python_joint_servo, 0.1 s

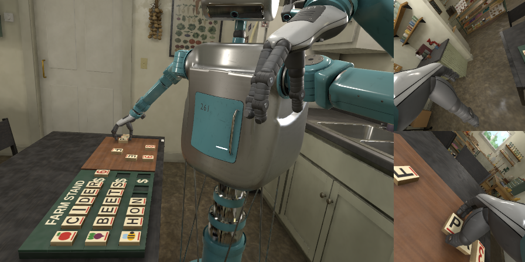R joints 105 125 -146 65 -9 24 93, 60 -733 783, 0 0 -100, 85 -52 0, 59, tips 15 10 125, 21 83 125, 4 84 125. L joints 67 73 -17 131 83 -106 46, 387 339 1182, 0 0 -100, -100 0 0, 96, tips 15 12 123, 21 -106 124, 4 -106 125. Torso joints 319. Base. Camera 709 509 1234, -68 -69 -27, -73 68 9
right.servo_j([1.833, 2.182, -2.550, 1.132, -0.160, 0.413, 1.617])
right.gripper.move(0.059)
right.move_thumb(0.015, 0.010, 0.125)
right.move_index(0.021, 0.083, 0.125)
right.move_middle(0.004, 0.084, 0.125)
left.servo_j([1.173, 1.268, -0.294, 2.279, 1.442, -1.851, 0.796])
left.gripper.move(0.096)
left.move_thumb(0.015, 0.012, 0.123)
left.move_index(0.021, -0.106, 0.124)
left.move_middle(0.004, -0.106, 0.125)
torso.move(0.319)
base.move(0.000, 0.000, 0.000)

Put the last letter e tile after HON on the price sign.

right.servo_j([1.877, 2.194, -2.561, 1.115, -0.225, 0.417, 1.651])
right.gripper.move(0.049)
right.move_thumb(0.015, 0.015, 0.125)
right.move_index(0.021, 0.079, 0.125)
right.move_middle(0.004, 0.079, 0.125)
left.servo_j([1.171, 1.270, -0.297, 2.278, 1.441, -1.846, 0.795])
torso.move(0.320)
